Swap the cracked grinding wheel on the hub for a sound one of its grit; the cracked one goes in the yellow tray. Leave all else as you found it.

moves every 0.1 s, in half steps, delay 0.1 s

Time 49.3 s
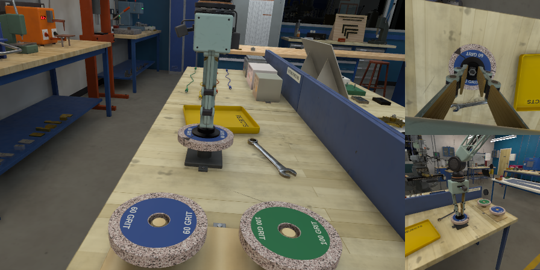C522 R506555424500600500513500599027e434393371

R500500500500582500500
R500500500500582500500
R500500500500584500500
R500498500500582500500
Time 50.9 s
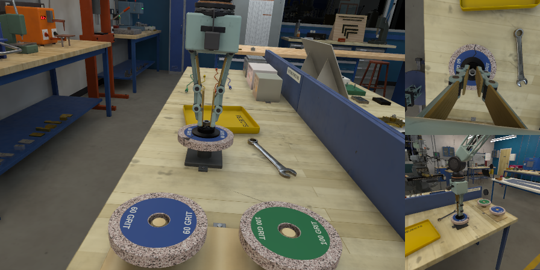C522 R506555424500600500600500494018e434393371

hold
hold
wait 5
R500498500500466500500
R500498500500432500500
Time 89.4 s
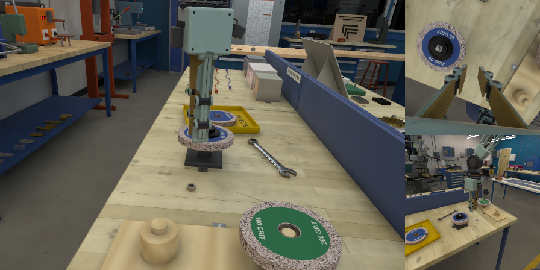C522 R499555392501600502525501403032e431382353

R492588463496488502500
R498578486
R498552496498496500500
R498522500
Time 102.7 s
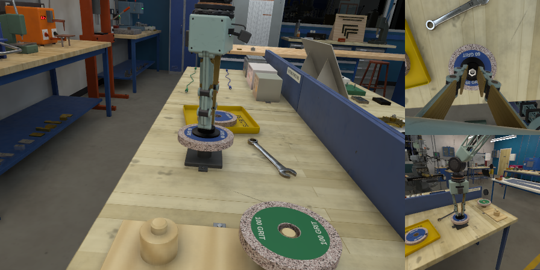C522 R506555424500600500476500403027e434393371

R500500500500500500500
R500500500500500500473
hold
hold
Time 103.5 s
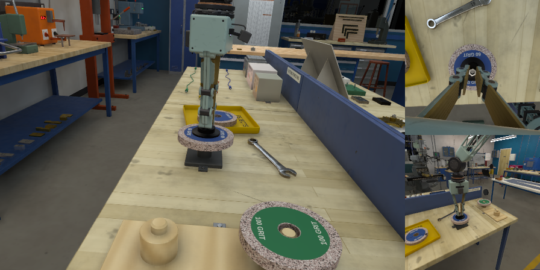C522 R506555424500600500476500403017e434394371

R500500500500552500500
R500500500500574500500
R500500500500582500500
R500500500500584500500
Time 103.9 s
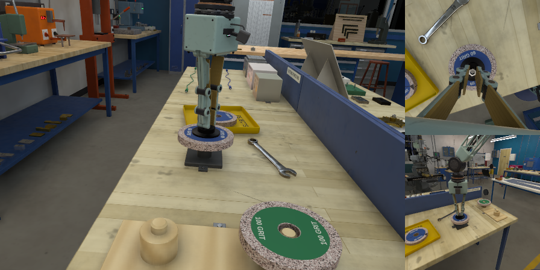C522 R506555424500600500440500420017e434393371

R500500500500584500500
R500500500500582500500
R500500500500582500500
R500500500500582500500
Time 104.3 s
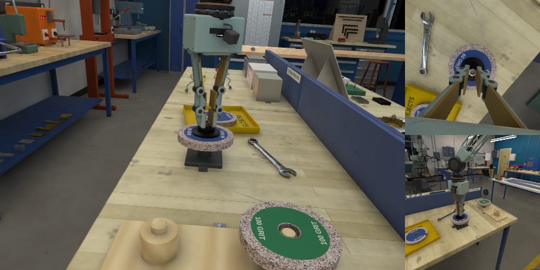C522 R506555424500600500403500477017e434393371

R500500500500582500500
R500500500500584500500
R500500500500584500500
R500500500500584500500
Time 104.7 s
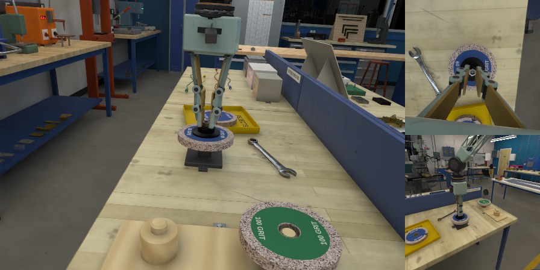C522 R506556424500600500407500537017e434393371

R500500500500582500500
R500500500500582500500
R502500500500584500500
R502500500500584500500
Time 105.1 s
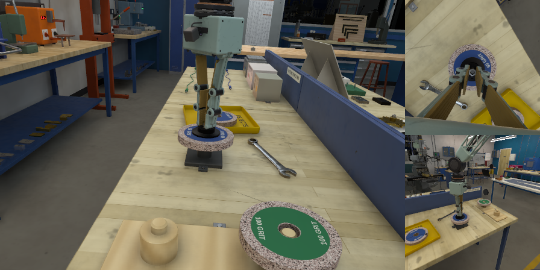C522 R506556424500600500446500584017e434394371

R502500500500582500500
R500500500500582500500
R500500500500584500500
R502500500500584500500
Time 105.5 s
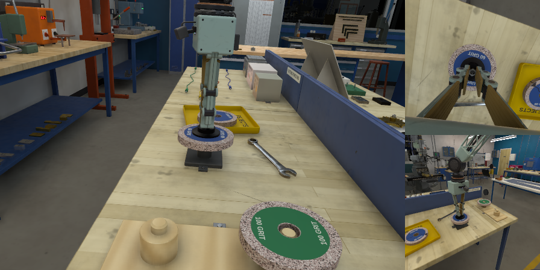C522 R506556424500600500497500600017e434394371

R502500500500584500500
R502500500500582500500
R500500500500582500500
R500500500500582500500
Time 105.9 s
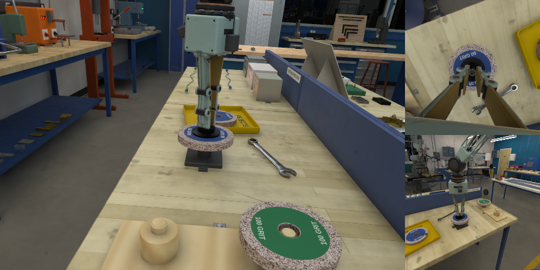C522 R506556424500600500555500583017e434394371

R500500498500584500500
R502500498500584500500
R500500498500584500500
R500500500500582500500
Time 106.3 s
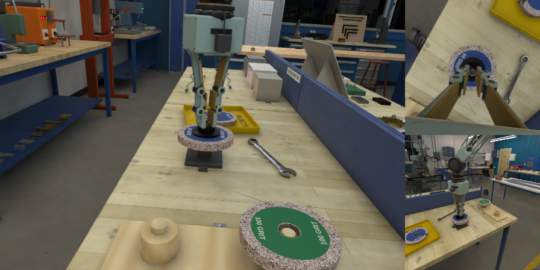C522 R506556424500600500593500536017e434394371

R500500500500582500500
R500500498500582500500
R500500498500584500500
R500500498500582500500
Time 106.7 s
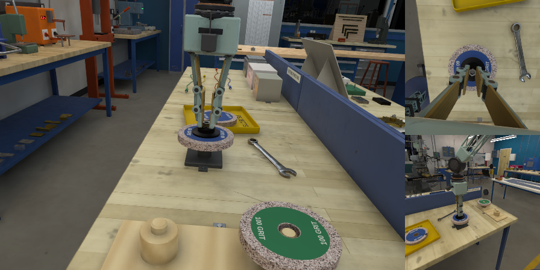C522 R506556424500600500597500475017e434394371

R500500498500574500500
R500500500500560500500
R500500500500534500500
R500500500500512500500
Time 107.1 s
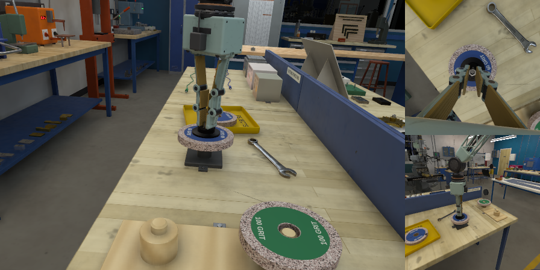C522 R506556424500600500573500432017e434394371

hold
hold
R500500498500500500510
hold
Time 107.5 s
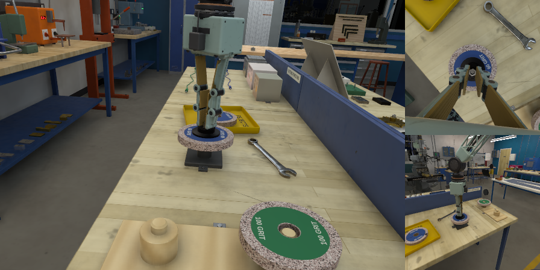C522 R506556424500600500572500431019e434394371

hold
hold
R500500502500492500500
R500500500500462500500
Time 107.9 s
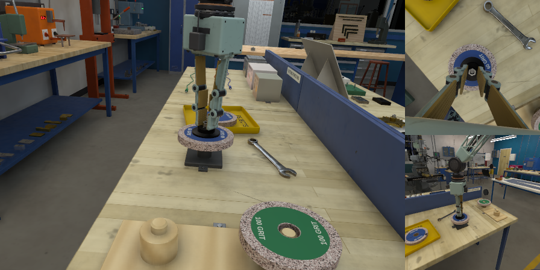C522 R506556424500600500573500432027e434394371

R500500500500432500500
R500500500500418500500
R500500500500416500500
R500500500500416500500
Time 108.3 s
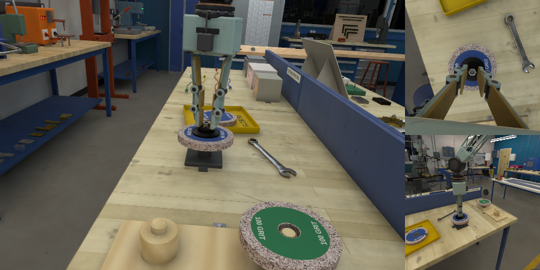C522 R506556424500600500596500473027e434394371

R500500500500416500500
R500500500500418500500
R500500500500418500500
R500500500500416500500
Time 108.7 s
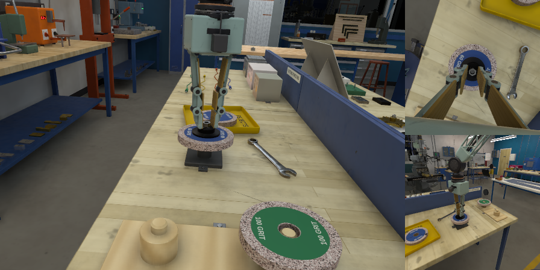C522 R506556424500600500594500534027e434394371

R500498500500416500500
R500498500500418500500
R500500500500418500500
R500500500500416500500
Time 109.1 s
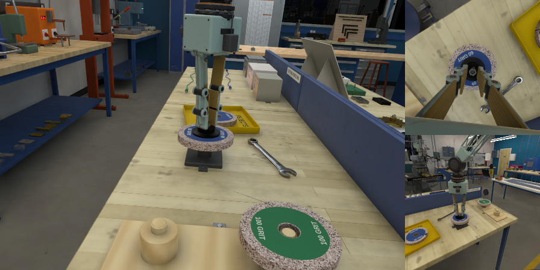C522 R506555424500600500557500582027e434393371

R500500500500418500500
R500500500500418500500
R500500500500416500500
R500500500500416500500
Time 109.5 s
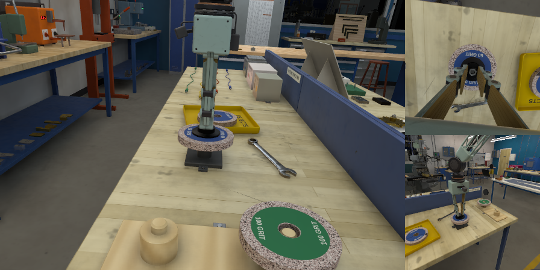C522 R506556424500600500499500600027e434393371

R500500500500418500500
R500500500500418500500
R500500500500418500500
R500500500500418500500
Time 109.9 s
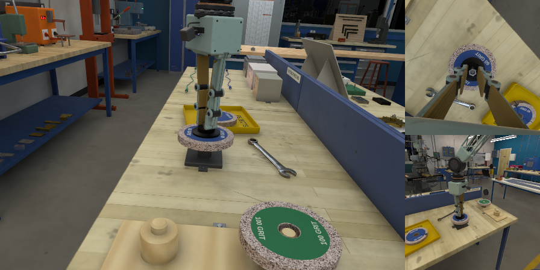C522 R506556424500600500441500581027e434394371

R502500500500416500500
R500500500500416500500
R500500500500418500500
R500500500500418500500
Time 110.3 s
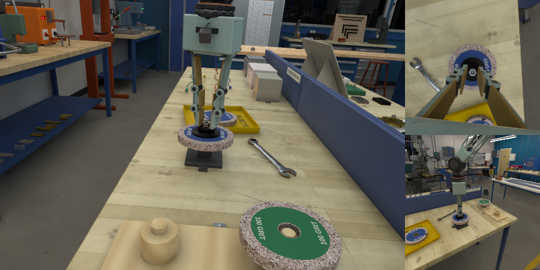C522 R506556424500600500405500532027e434394371

R500500500500416500500
R500500500500416500500
R500500500500418500500
R500500500500418500500
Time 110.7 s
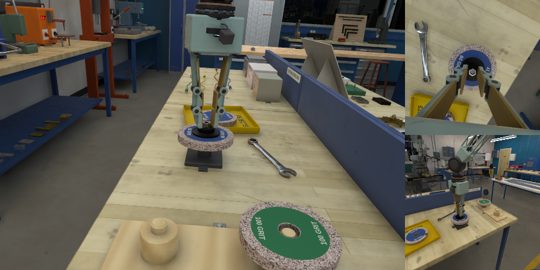C522 R506556424500600500404500471027e434394371

R500500500500418500500
R500500500500416500500
R500500500500416500500
R500498500500424500500
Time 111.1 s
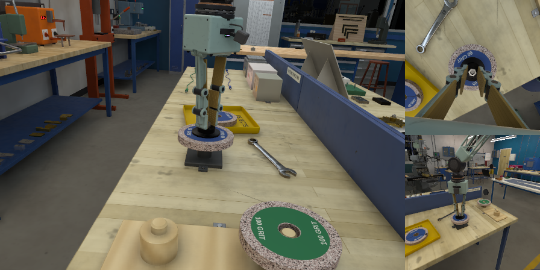C522 R506556424500600500439500421027e434394371

R500500500500432500500
R500500500500454500500
hold
hold
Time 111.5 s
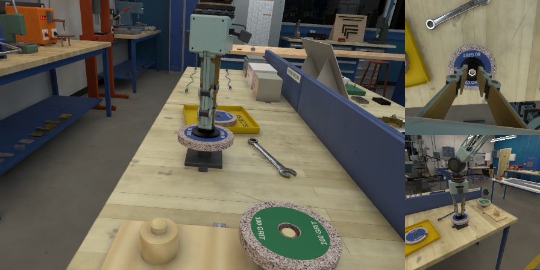C522 R506555424500600500476500403027e434394371

R500500500500502500473
hold
hold
hold
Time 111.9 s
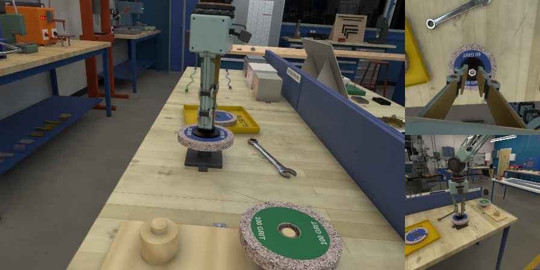C522 R506555424500600500476500403018e434394371

hold
hold
hold
R500500500500524500500
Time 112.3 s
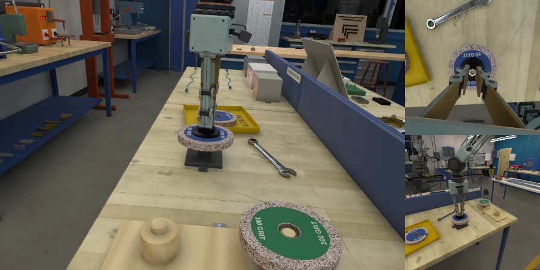C522 R506555424500600500476500403017e434394371

R500500500500558500500
R500500500500578500500
R500500500500582500500
R500500500500582500500
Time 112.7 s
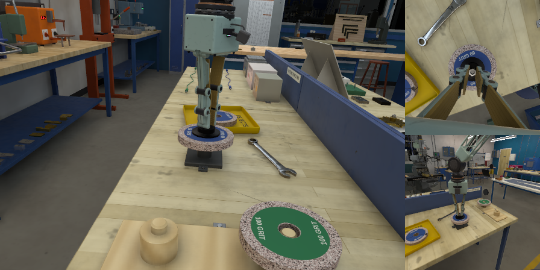C522 R506555424500600500438500422017e434394371

R500500500500584498500
R500500500500584498500
R500500500500582500500
R500500500500582500500
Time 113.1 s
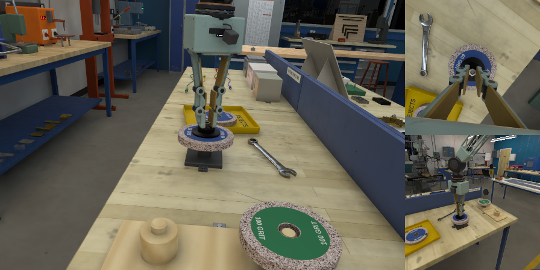C522 R506556424500600500404500472017e434394371

R500500500500582500500
R500500500500584500500
R500500500500584500500
R500500500500582500500
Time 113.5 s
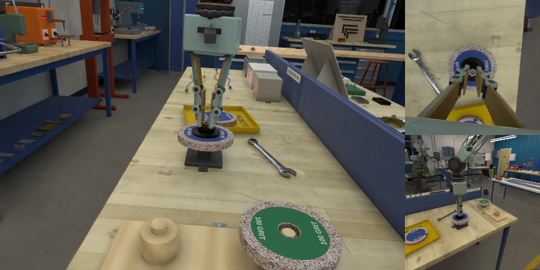C522 R506556424500600500406500533017e434394371

R502500500500582500500
R502500500500584500500
R502500500500584500500
R502500500500582500500
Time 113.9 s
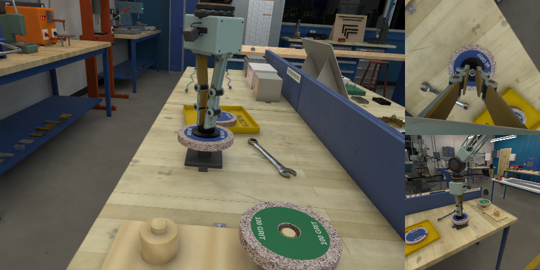C522 R505556424500600500449500586017e434394371

R502500500500582500500
R502500500500584500500
R502500500500584500500
R502500500500582500500
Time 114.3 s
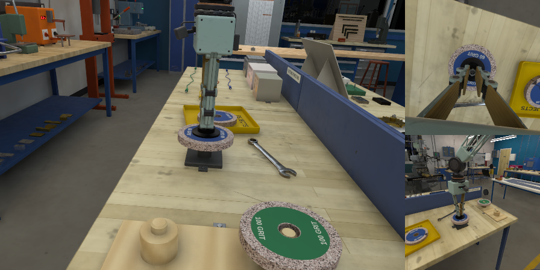C522 R505556424500600500500500600017e434393371

R502500500500582500500
R502500500500582500500
R502500498500584500500
R502500498500584500500
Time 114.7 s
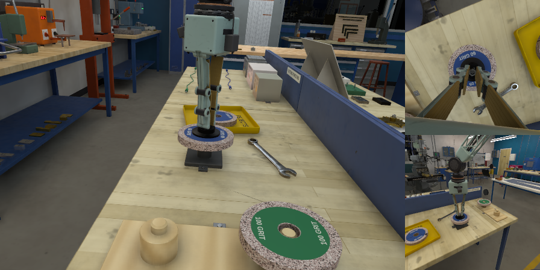C522 R505556424500600500558500582017e434393371

R502500498500584500500
R502500498500582500500
R502500498500582500500
R500500498500582500500
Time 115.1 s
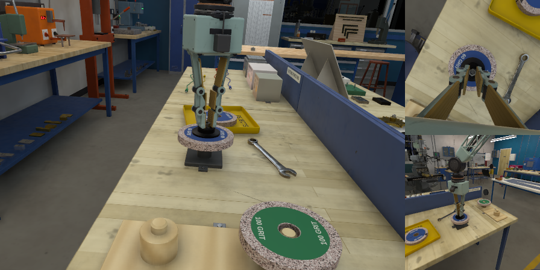C522 R506556424500600500594500533017e434394371

R500500498500584500500
R500500498500584500500
R500500498500582500500
R500500498500580500500
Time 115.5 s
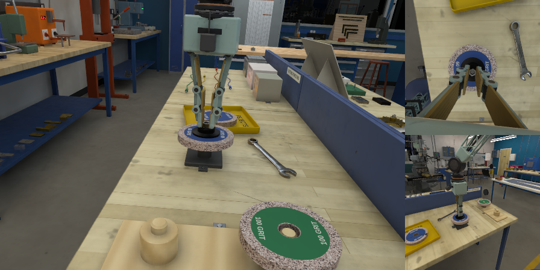C522 R506556424500600500594500465017e434394371

R500500498500572500500
R500500498500556500500
R500500498500530500500
hold
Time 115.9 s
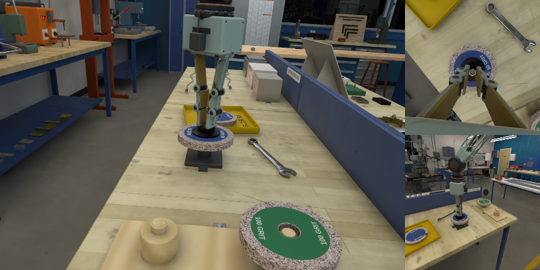C522 R506556424500600500573500432017e434394371

hold
R500500498500498500510
hold
hold
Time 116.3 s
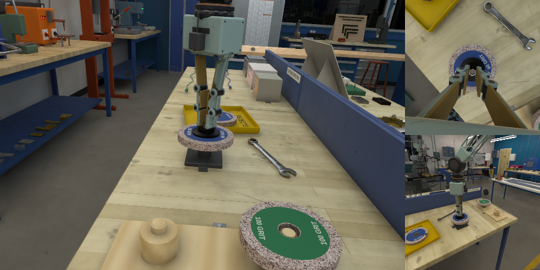C522 R506556424500600500572500431021e434394371

hold
R500500502500498500500
R500500500500472500500
R500500500500440500500
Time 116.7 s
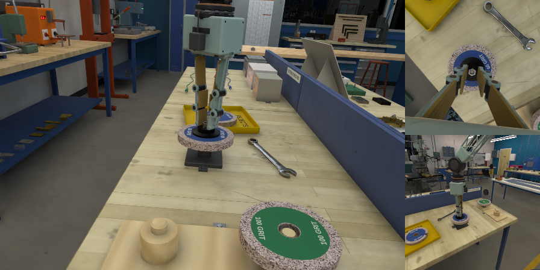C522 R506556424500600500574500432027e434394371

R500500500500420500500
R500500500500416500500
R500500500500416500500
R500500500500416500500
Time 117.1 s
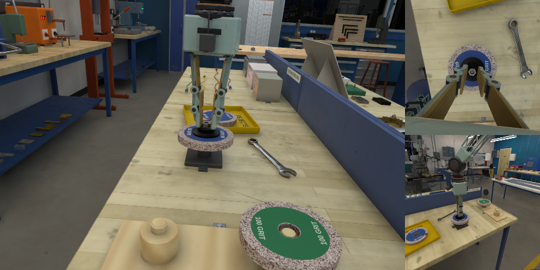C522 R506556424500600500599500484027e434394371

R500500500500418500500
R500500500500418500500
R500500500500418500500
R500500500500416500500
